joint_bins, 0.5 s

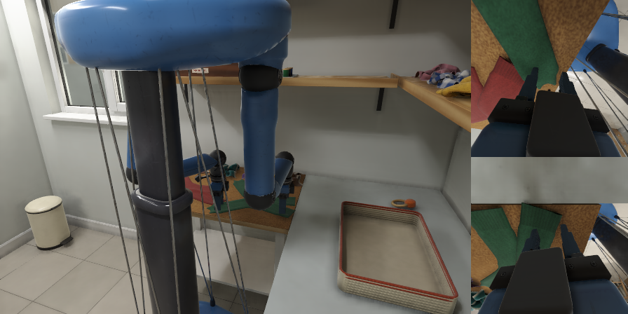R joints -8 -5 102 0 -97 76, 401 -169 816, 0 0 -100, -93 -38 0, 44. L joints -32 -18 113 0 -96 -36, 287 90 816, 0 1 -100, -93 -37 0, 44. Torso joints 737. Base. Camera -633 -570 1460, 80 49 -35, 52 -85 -2

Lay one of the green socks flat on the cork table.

129 128 114 128 142 127 120 126 129 113 128 141 130 120 128 128 128 128
